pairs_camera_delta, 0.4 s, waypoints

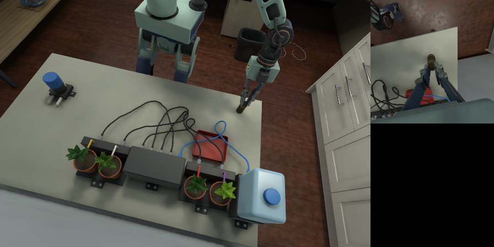R 255 -97 772, -11 62 77, 98 18 -1, 15. Base. Camera 703, 8 -45 -89

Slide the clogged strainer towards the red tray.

position x=-7 y=-1 z=-10 grip=-5 | base forward=+0 left=+0 turn_left=+0.0
